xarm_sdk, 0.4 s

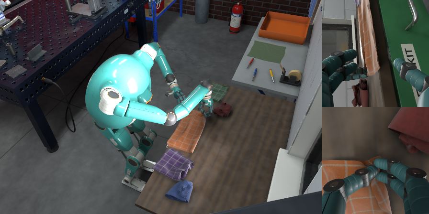R 491 153 795, 5 1 -100, 100 -3 5, 0, tips 0 -4 142, 12 6 145, -12 7 145. L 332 168 796, 69 -68 -26, -19 18 -97, 57, tips 0 38 145, 12 -36 147, -12 -36 147. Base. Camera 800 -1060 2078, -33 63 -70, 91 42 -4
right.set_servo_cartesian([491.0, 153.5, 795.4, 177.4, -0.5, 88.1])
right.set_gripper_position(0)
right.move_thumb(0.0, -4.3, 141.7)
right.move_index(11.5, 6.4, 144.6)
right.move_middle(-11.5, 6.8, 144.9)
left.set_servo_cartesian([332.5, 168.1, 796.1, -105.1, -0.3, -134.7])
left.set_gripper_position(384)
left.move_thumb(0.0, 37.7, 145.4)
left.move_index(11.5, -36.3, 146.9)
left.move_middle(-11.5, -36.3, 146.9)
base.move(0.0, 0.0, 0.0)

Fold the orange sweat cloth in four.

right.set_servo_cartesian([484.8, 153.7, 796.5, 177.5, -0.5, 88.1])
right.move_thumb(0.0, 10.7, 133.7)
right.move_index(11.5, -8.6, 137.6)
right.move_middle(-11.5, -8.1, 137.9)
left.set_servo_cartesian([332.6, 168.2, 796.0, -105.1, -0.3, -134.7])
left.set_gripper_position(388)
left.move_thumb(0.0, 37.4, 145.5)
left.move_index(11.5, -36.2, 147.0)
left.move_middle(-11.5, -36.2, 146.9)
